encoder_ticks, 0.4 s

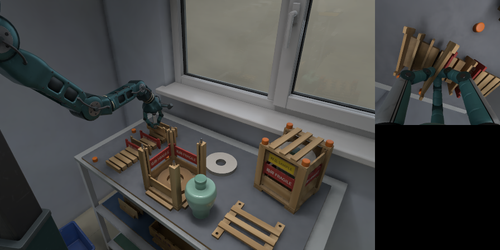R joints 21 30 60 -11 -51 -163, 572 -208 115, 0 0 -100, -83 56 0, 1, tips 0 -13 152, 6 3 149, -6 3 149. Torso joints 823. Base. Camera -435 -560 775, 83 15 -53, 16 -99 -4
2291,2394,2726,1927,1467,192,1,0,-13,152,6,3,149,-6,3,149,823,0,0,2048

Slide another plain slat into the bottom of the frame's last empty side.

2375,2379,2907,1883,1290,255,22,0,13,135,-20,-12,126,19,-12,127,823,0,0,2048
